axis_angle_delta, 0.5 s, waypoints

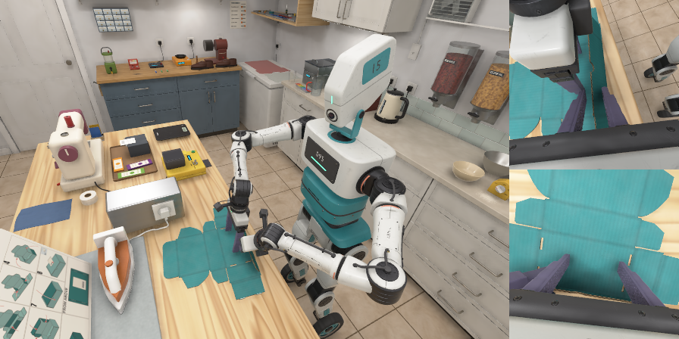R 494 -2 16, 16 -1 -99, -5 -100 0, 99. L 460 78 44, 9 -55 -83, -99 4 -14, 33. Base. Camera 704 656 874, -33 -73 -59, -92 38 4

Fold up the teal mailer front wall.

right position: -0.9 0.2 -1.4; rotation: 0.04 0.00 1.00 3.7; gripper: 10.0
left position: 1.8 0.1 -1.6; rotation: 0.48 -0.11 0.87 2.3; gripper: 3.6
base: 0.0 0.0 -0.1
